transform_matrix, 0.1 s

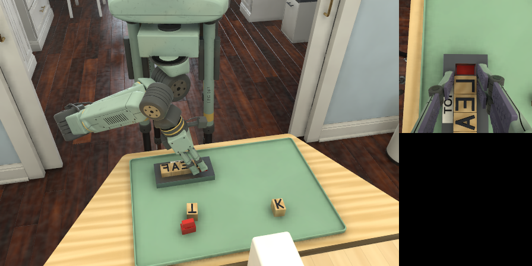R 572 102 51, -8 39 -92, 98 22 0, 39. Base. Camera 1259 126 750, -76 -2 -65, -2 100 0
matrix: -0.201 0.976 -0.083 0.572 0.897 0.218 0.386 0.102 0.394 0.003 -0.919 0.051; gripper: 0.039
base: 0.000 0.000 0.000

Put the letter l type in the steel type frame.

matrix: -0.196 0.977 -0.086 0.572 0.899 0.214 0.383 0.102 0.392 -0.002 -0.920 0.049; gripper: 0.050
